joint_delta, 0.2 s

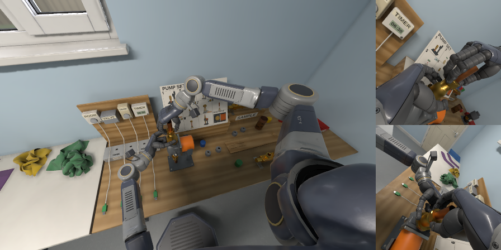R joints 34 90 -90 86 114 -61 -43, 475 -30 343, 0 0 -100, 2 100 0, 30, tips 15 23 124, 23 69 125, 7 68 125, -10 43 56, -22 42 51. L joints 81 -19 -73 94 73 -56 -2, 476 -33 294, 9 -100 0, -100 -9 0, 42, tips 15 -17 125, 24 -74 125, 6 -74 126, -10 -40 66, -21 -39 60. Torso joints 781. Base. Head -14 49. Camera 110 -20 790, 64 -16 -75, -25 -97 0

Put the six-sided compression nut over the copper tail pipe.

R501503484502506515493485t503530489i498485495m499486495r500500500l500500500 L500500501499501500499492t500495500i500504500m500504500r500500500l500500500 B500500500
